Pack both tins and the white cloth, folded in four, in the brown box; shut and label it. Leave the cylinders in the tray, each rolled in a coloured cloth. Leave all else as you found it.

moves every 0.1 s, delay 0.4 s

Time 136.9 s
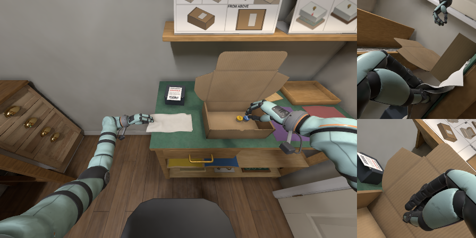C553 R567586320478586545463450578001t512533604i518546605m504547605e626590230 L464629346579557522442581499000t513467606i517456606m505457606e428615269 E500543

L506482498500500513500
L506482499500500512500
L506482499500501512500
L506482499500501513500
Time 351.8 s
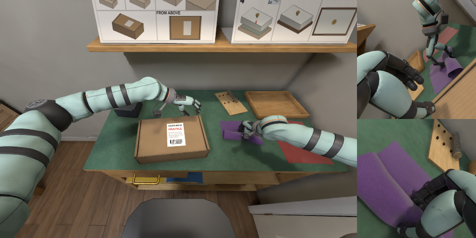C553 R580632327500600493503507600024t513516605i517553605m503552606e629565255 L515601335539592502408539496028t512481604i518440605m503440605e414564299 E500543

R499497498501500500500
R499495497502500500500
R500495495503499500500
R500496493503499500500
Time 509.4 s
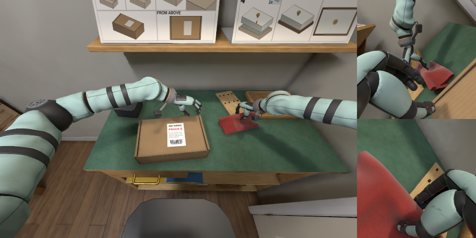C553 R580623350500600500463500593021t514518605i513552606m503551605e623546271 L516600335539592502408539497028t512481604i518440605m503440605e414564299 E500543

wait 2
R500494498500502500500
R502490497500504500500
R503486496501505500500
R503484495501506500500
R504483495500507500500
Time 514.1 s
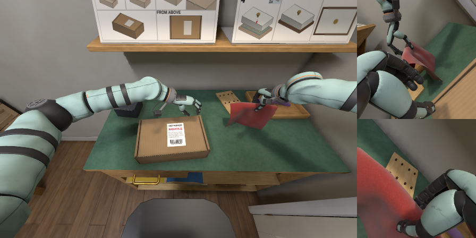C553 R587600345499600503500497600021t514518605i513552606m503551605e627534260 L516600334539592502408539497028t512481604i518440605m503440605e414564299 E500543

hold
hold
hold
hold
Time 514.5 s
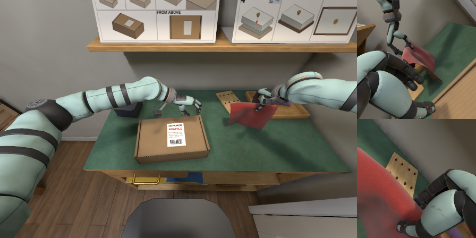C553 R587600345499600503500497600021t514518605i513552606m503551605e627534260 L516600334539592502408539497028t512481604i518440605m503440605e414564299 E500543

hold
hold
hold
hold
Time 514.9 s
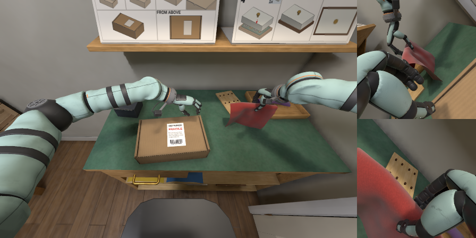C553 R587600345499600503500497600021t514518605i513552606m503551605e627534260 L516600334539592502408539497028t512481604i518440605m503440605e414564299 E500543

hold
hold
hold
hold
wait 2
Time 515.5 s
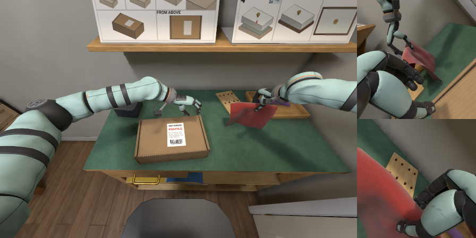C553 R587600345499600503500497600021t514518605i513552606m503551605e627534260 L516600334539592502408539497028t512481604i518440605m503440605e414564299 E500543

hold
hold
hold
hold
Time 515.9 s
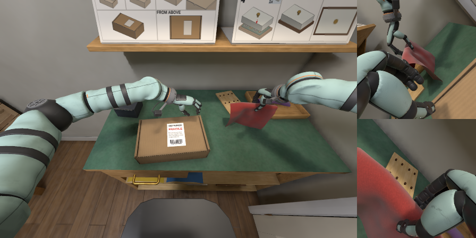C553 R587600345499600503500497600021t514518605i513552606m503551605e627534260 L516600334539592502408539497028t512481604i518440605m503440605e414564299 E500543

hold
hold
hold
hold
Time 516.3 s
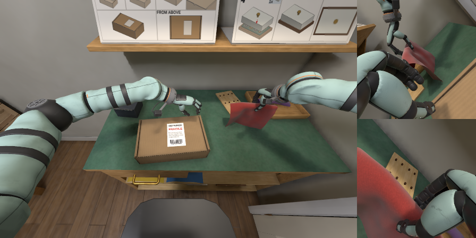C553 R587600345499600503500497600021t514518605i513552606m503551605e627534260 L516600334539592502408539497028t512481604i518440605m503440605e414564299 E500543

hold
hold
hold
hold
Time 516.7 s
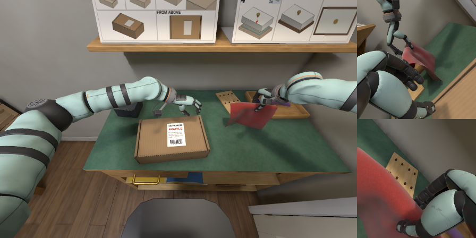C553 R587600345499600503500497600021t514518605i513552606m503551605e627534260 L516600334539592502408539497028t512481604i518440605m503440605e414564299 E500543

hold
hold
hold
hold
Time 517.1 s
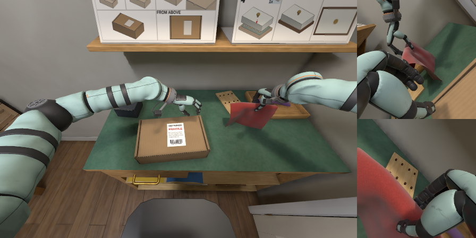C553 R587600345499600503500497600021t514518605i513552606m503551605e627534260 L516600334539592502408539497028t512481604i518440605m503440605e414564299 E500543

hold
hold
hold
hold
hold
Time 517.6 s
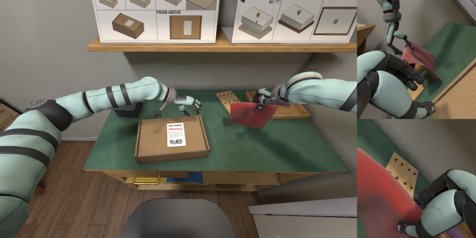C553 R587600345499600503500497600021t514518605i513552606m503551605e627534260 L516600334539592502408539497028t512481604i518440605m503440605e414564299 E500543

hold
hold
hold
hold
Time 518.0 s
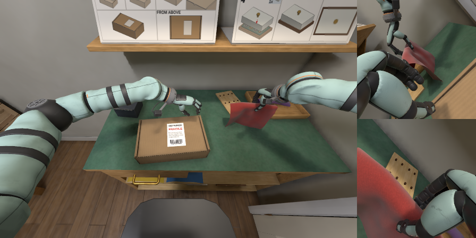C553 R587600345499600503500497600021t514518605i513552606m503551605e627534260 L516600334539592502408539497028t512481604i518440605m503440605e414564299 E500543

hold
hold
hold
hold
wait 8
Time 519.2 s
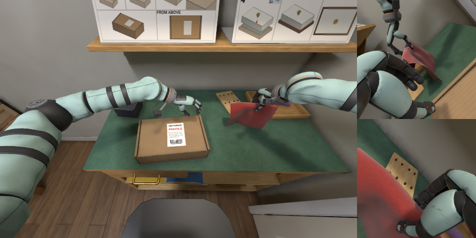C553 R587600345499600503500497600021t514518605i513552606m503551605e627534260 L516600334539592502408539497028t512481604i518440605m503440605e414564299 E500543

hold
hold
hold
hold
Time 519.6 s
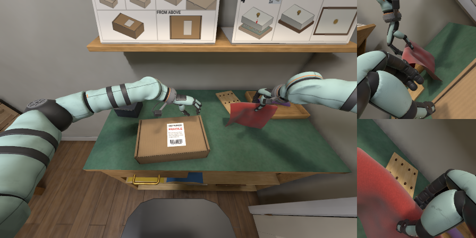C553 R587600345499600503500497600021t514518605i513552606m503551605e627534260 L516600334539592502408539497028t512481604i518440605m503440605e414564299 E500543

hold
hold
hold
hold
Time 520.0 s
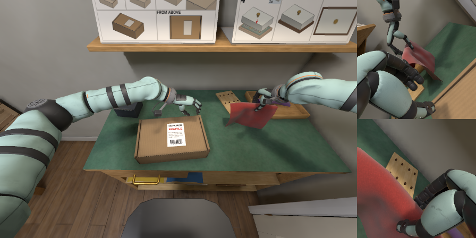C553 R587600345499600503500497600021t514518605i513552606m503551605e627534260 L516600334539592502408539497028t512481604i518440605m503440605e414564299 E500543

hold
hold
hold
hold
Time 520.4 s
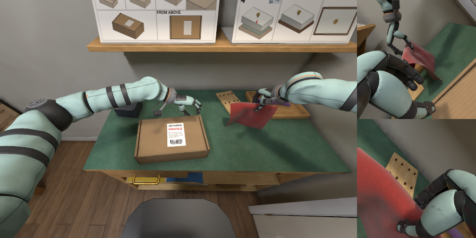C553 R587600345499600503500497600021t514518605i513552606m503551605e627534260 L516600334539592502408539497028t512481604i518440605m503440605e414564299 E500543

hold
hold
hold
hold
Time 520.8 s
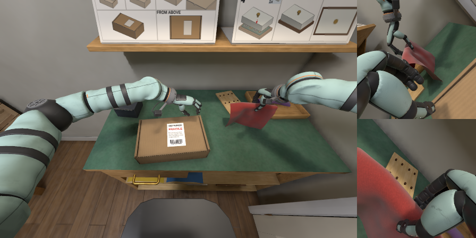C553 R587600345499600503500497600021t514518605i513552606m503551605e627534260 L516600334539592502408539497028t512481604i518440605m503440605e414564299 E500543

hold
hold
hold
hold
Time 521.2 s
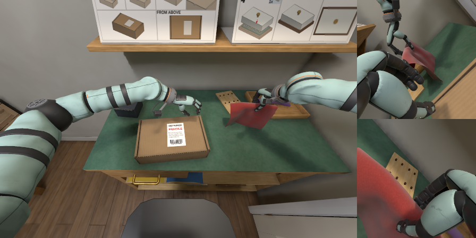C553 R587600345499600503500497600021t514518605i513552606m503551605e627534260 L516600334539592502408539497028t512481604i518440605m503440605e414564299 E500543

hold
hold
hold
hold
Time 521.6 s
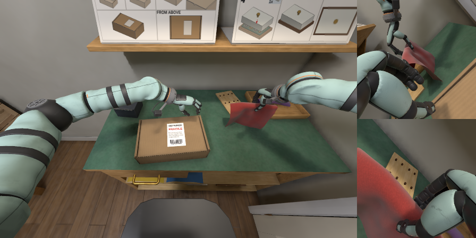C553 R587600345499600503500497600021t514518605i513552606m503551605e627534260 L516600334539592502408539497028t512481604i518440605m503440605e414564299 E500543

hold
hold
hold
hold
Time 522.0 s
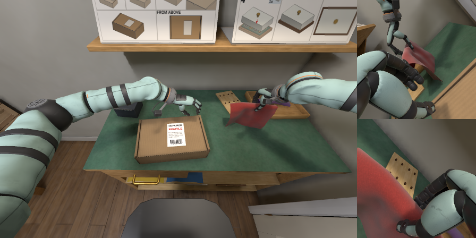C553 R587600345499600503500497600021t514518605i513552606m503551605e627534260 L516600334539592502408539497028t512481604i518440605m503440605e414564299 E500543

hold
hold
hold
hold
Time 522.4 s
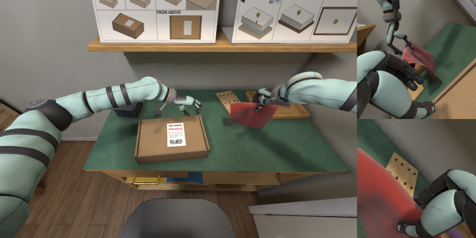C553 R587600345499600503500497600021t514518605i513552606m503551605e627534260 L516600334539592502408539497028t512481604i518440605m503440605e414564299 E500543

hold
hold
hold
hold
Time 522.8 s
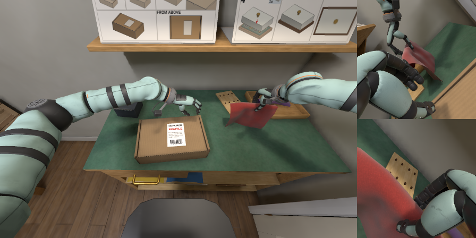C553 R587600345499600503500497600021t514518605i513552606m503551605e627534260 L516600334539592502408539497028t512481604i518440605m503440605e414564299 E500543

hold
hold
hold
hold
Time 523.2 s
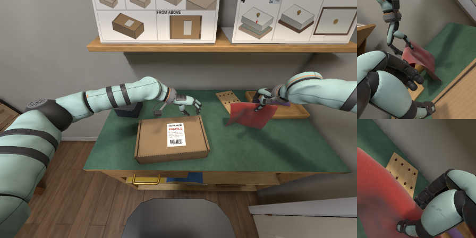C553 R587600345499600503500497600021t514518605i513552606m503551605e627534260 L516600334539592502408539497028t512481604i518440605m503440605e414564299 E500543

hold
hold
hold
hold
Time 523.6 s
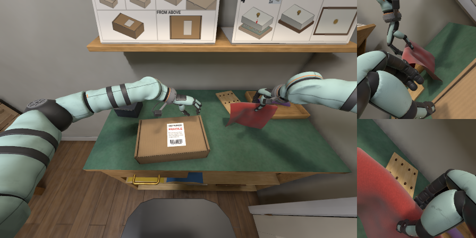C553 R587600345499600503500497600021t514518605i513552606m503551605e627534260 L516600334539592502408539497028t512481604i518440605m503440605e414564299 E500543

hold
hold
hold
hold
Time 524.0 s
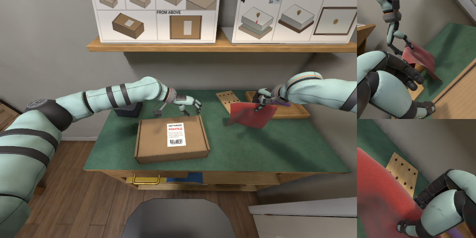C553 R587600345499600503500497600021t514518605i513552606m503551605e627534260 L516600334539592502408539497028t512481604i518440605m503440605e414564299 E500543

hold
hold
hold
hold
hold
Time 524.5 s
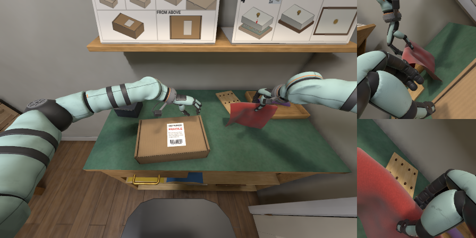C553 R587600345499600503500497600021t514518605i513552606m503551605e627534260 L516600334539592502408539497028t512481604i518440605m503440605e414564299 E500543

hold
hold
hold
hold
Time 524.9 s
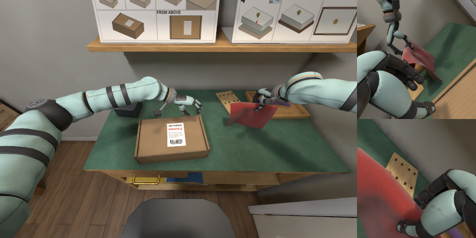C553 R587600345499600503500497600021t514518605i513552606m503551605e627534260 L516600334539592502408539497028t512481604i518440605m503440605e414564299 E500543

hold
hold
hold
hold
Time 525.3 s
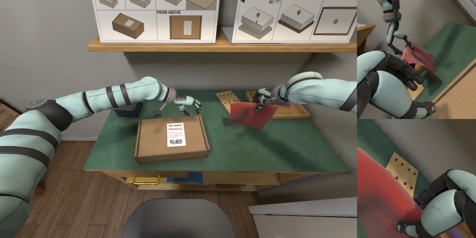C553 R587600345499600503500497600021t514518605i513552606m503551605e627534260 L516600334539592502408539497028t512481604i518440605m503440605e414564299 E500543

hold
hold
hold
hold
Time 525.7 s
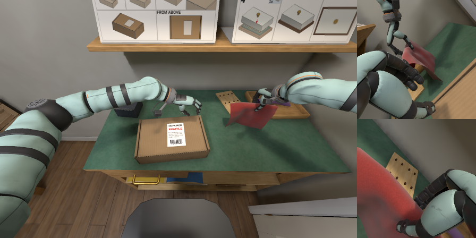C553 R587600345499600503500497600021t514518605i513552606m503551605e627534260 L516600334539592502408539497028t512481604i518440605m503440605e414564299 E500543

R499500497
R499504496501498500500
R500507493501497500500
R501508491500498500500
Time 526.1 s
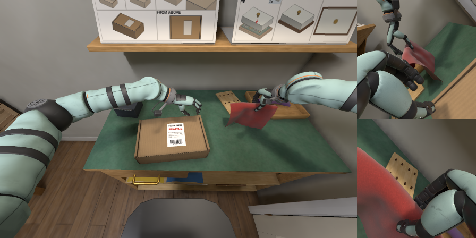C553 R587600345499600503500497600021t514518605i513552606m503551605e627534260 L516600334539592502408539497028t512481604i518440605m503440605e414564299 E500543

R500508490500498500500
R499507489500498499500
R499507488
R500507488500499500500
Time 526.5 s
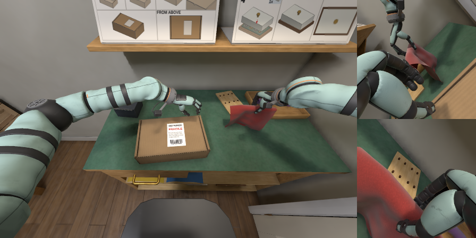C553 R588603343499600504497496600021t514518605i513552606m503551605e628535259 L516600334539592501408539497028t512481604i518440605m503440605e414564299 E500543

R500508488500498500500
R500508489500498500500
R499507489
R499507488499499500500
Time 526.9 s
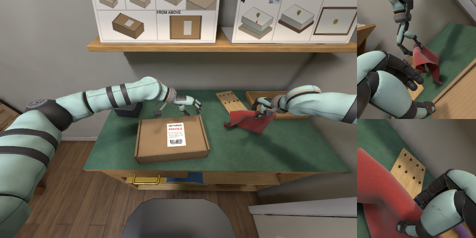C553 R588607338500600504494496600021t514518605i513552606m503551605e629536256 L516600334539592501408539497028t512481604i518440605m503440605e414564299 E500543

R499507488
R499508488500499500500
R500507488
R500507488
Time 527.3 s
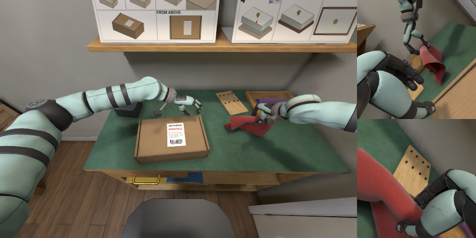C553 R588612334499600503492497600021t514518605i513552606m503551605e630536254 L516600335539592501408539497028t512481604i518440605m503440605e414564299 E500543

R499507488
R499507488
R499507488
R499508488
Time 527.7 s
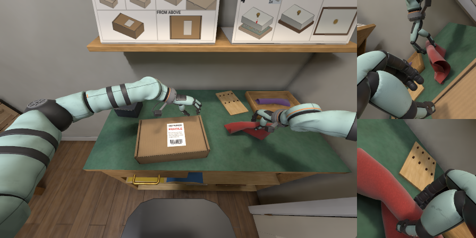C553 R589616329499600503491497600021t514518605i513552606m503551605e630537251 L516600335539592502408539497028t512481604i518440605m503440605e414564299 E500543

R499507488
R499507489
R499507489
R499505490
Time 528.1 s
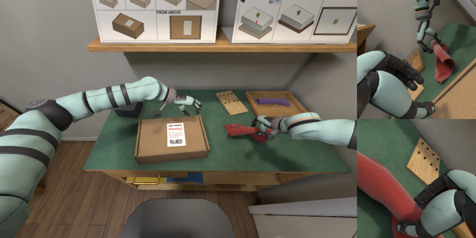C553 R588620324499600503491497600021t514518605i513552606m503551605e631538250 L516600335539592501408539497028t512481604i518440605m503440605e414564299 E500543

R499504492
R499502494
R499500496
R499499498
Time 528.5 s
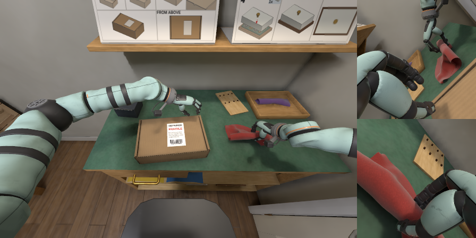C553 R589624320499600503491497600021t514518605i513552606m503551605e632539248 L516600335539592501408539497028t512481604i518440605m503440605e414564299 E500543

hold
hold
hold
R499499497
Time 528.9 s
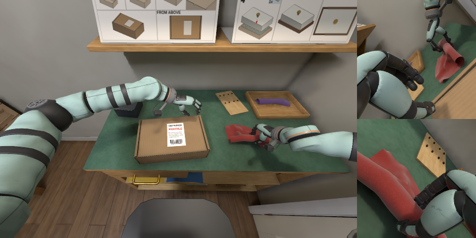C553 R589625318499600503491497600021t514518605i513552606m503551605e632539248 L516600335539592502408539497028t512481604i518440605m503440605e414564299 E500543

R499500495
R499501493
R499501492
R500502491
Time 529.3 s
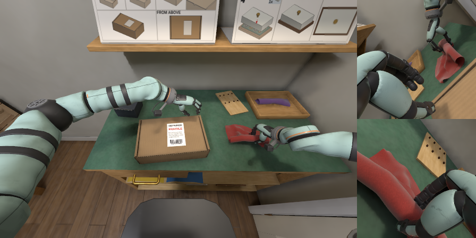C553 R589625318499600503491497600020t514518605i513552606m503551605e632539248 L516600335539592502408539497028t512481604i518440605m503440605e414564299 E500543

R500502491
R499502492
R499502492
R499502491
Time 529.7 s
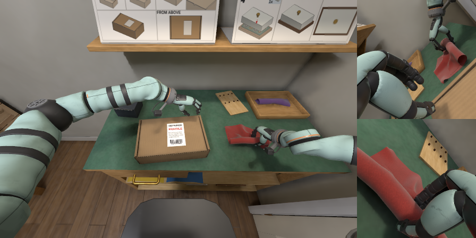C553 R589627315499600503491497600020t514518605i513552606m503551605e632539246 L516600335539592502408539497028t512481604i518440605m503440605e414564299 E500543

R499502491
R499502492
R499501492
R499501493
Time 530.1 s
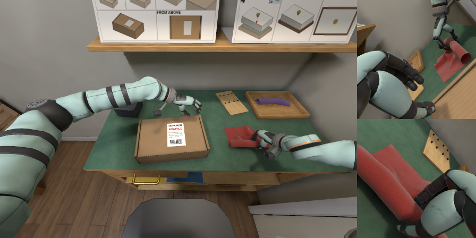C553 R589628312499600503491497600020t514518605i513552606m503551605e633539245 L516600335539592501408539497028t512481604i518440605m503440605e414564299 E500543

R499500495
hold
hold
hold
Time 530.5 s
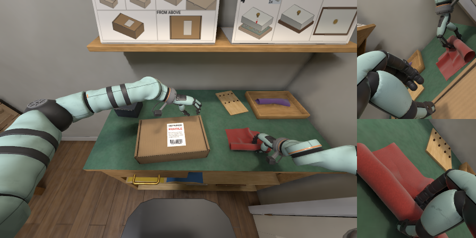C553 R589630309499600503491497600020t514518605i513552606m503551605e633540244 L516600335539592502408539497028t512481604i518440605m503440605e414564299 E500543

R499499499
R499500499
R499500498
R499501498
R499501498
R500500498
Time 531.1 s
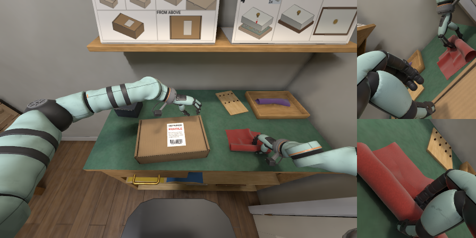C553 R588630308499600503491497600020t514518605i513552606m503551605e633540244 L516600335539592502408539497028t512481604i518440605m503440605e414564299 E500543

R500500499
hold
hold
hold
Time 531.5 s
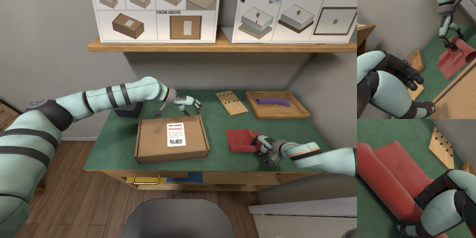C553 R588632308499600503491497600020t514518605i513552606m503551605e633540244 L516600335539592502408539497028t512481604i518440605m503440605e414564299 E500543

R499499499t501527492i503481493m501492497
Rt500520495i504488495m500496498
Rt499509499i504499499m500502500
Rt499505500i504503500m500504500
Rt499506499i501502499
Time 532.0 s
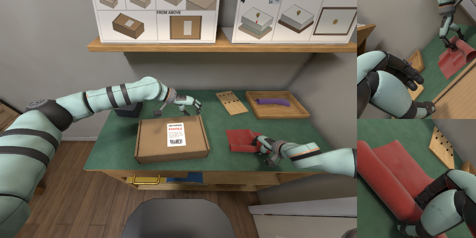C553 R589632308499600503491497600021t514518605i513552606m503551605e633541245 L516600335539592502408539497028t512481604i518440605m503440605e414564299 E500543

Rt499507499i502501499m500502499
Rt499505499i502502499m500504499
Rt499504499i502502499
hold
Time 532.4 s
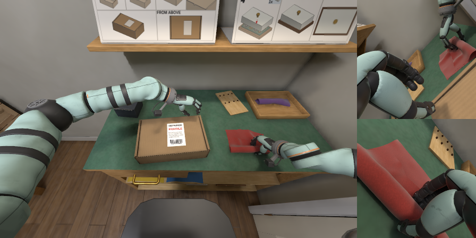C553 R589632308499600503491497600024t513519605i517556606m503555606e633541245 L516600335539592501408539497028t512481604i518440605m503440605e414564299 E500543

Ri500500499
Rt500500499i500502499m500501500
Rt500499499i499502500
R499498498t500495499i499504500m500503500
